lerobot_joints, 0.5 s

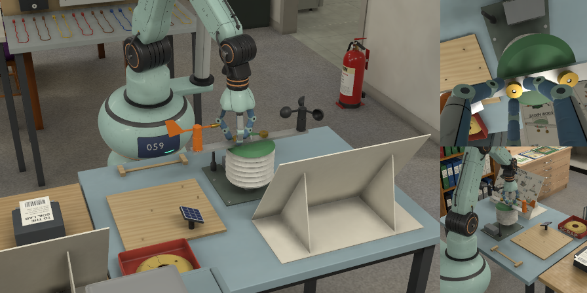R joints -17 13 110 -4 48 -26, 409 129 187, 1 0 -100, 69 72 1, 32, tips 0 -24 147, 21 12 147, -21 12 147. Torso joints 260. Base. Camera 1753 -447 979, -81 32 -49, 37 93 0
{"j1.pos": -17.4, "j2.pos": 12.9, "j3.pos": 110.3, "j4.pos": -3.6, "j5.pos": 47.8, "j6.pos": -26.4, "grip.pos": 23, "thumb_x.pos": 0.0, "thumb_y.pos": -23.9, "thumb_z.pos": 147.1, "index_x.pos": 21.1, "index_y.pos": 12.1, "index_z.pos": 146.8, "middle_x.pos": -20.9, "middle_y.pos": 12.3, "middle_z.pos": 146.5, "t1.pos": 259.9, "forward.pos": 0.0, "left.pos": 0.0, "turn_left.pos": 0.0}

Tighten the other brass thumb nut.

{"j1.pos": -17.4, "j2.pos": 12.9, "j3.pos": 110.3, "j4.pos": -3.6, "j5.pos": 47.9, "j6.pos": -26.4, "grip.pos": 3, "thumb_x.pos": 0.0, "thumb_y.pos": -5.6, "thumb_z.pos": 140.7, "index_x.pos": -0.4, "index_y.pos": -0.2, "index_z.pos": 137.4, "middle_x.pos": -0.1, "middle_y.pos": 0.2, "middle_z.pos": 138.0, "t1.pos": 259.9, "forward.pos": -0.1, "left.pos": 0.0, "turn_left.pos": 0.0}
